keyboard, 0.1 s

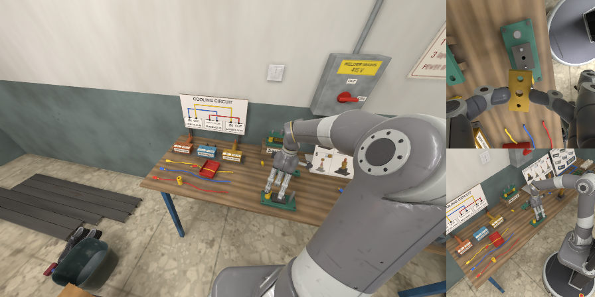R 278 582 480, 0 100 0, -52 0 -86, 26, tips 0 -27 159, 30 102 174, 0 22 160, -30 94 176. Base. Camera 745, 0 63 78, 100 0 0

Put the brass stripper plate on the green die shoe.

> d3 f1 s3 q2 x15
